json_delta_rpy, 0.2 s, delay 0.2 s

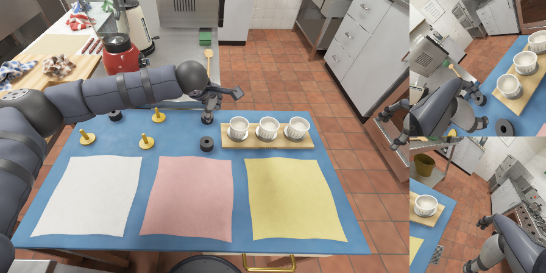R 460 -501 1033, 0 0 -100, 96 -26 0, 86, tips 15 -4 125, 24 97 126, 6 97 125, -10 40 66, -21 39 60. L 576 -25 989, 0 0 -100, -93 37 0, 47, tips 15 -15 125, 24 -77 126, 6 -76 125, -10 -40 66, -21 -39 60. Base. Head 0 52. Camera 125 0 1437, 62 0 -79, 0 -100 0

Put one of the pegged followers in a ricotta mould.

{"left": {"position": {"x": -0.9, "y": 36.7, "z": 0.1}, "rotation": {"roll": 0.5, "pitch": 0.4, "yaw": 2.6}, "grip": 0.39, "thumb": {"thumb_x": 1.0, "thumb_y": -4.1, "thumb_z": -0.5}, "index": {"index_x": 0.0, "index_y": 2.9, "index_z": -0.5}, "middle": {"middle_x": 0.0, "middle_y": 2.4, "middle_z": 0.1}, "ring": {"ring_x": 0.0, "ring_y": 0.2, "ring_z": -1.0}, "little": {"little_x": 0.0, "little_y": 0.0, "little_z": -1.1}}}
